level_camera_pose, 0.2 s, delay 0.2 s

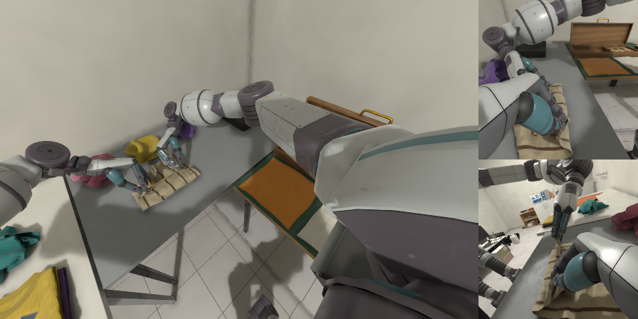R -270 542 460, 50 64 -58, -75 -1 -66, 0, tips 22 54 153, 31 65 155, 4 61 155. L -362 512 319, 43 85 -30, -58 1 -82, 0, tips 22 -49 154, 30 -62 155, 8 -58 153. Base. Head -45 48. Camera 1409, 0 74 67, 100 0 0
R433635365550564442425499434000t500500500i500500500m500500500 L409628330543585470442501418000t500500500i500500500m500500500 B500500500 E500500

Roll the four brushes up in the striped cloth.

R432636366550564442425500434001t502523491i497484493m502492495 L404629332548580463440500420000t504464483i499525488m499510495
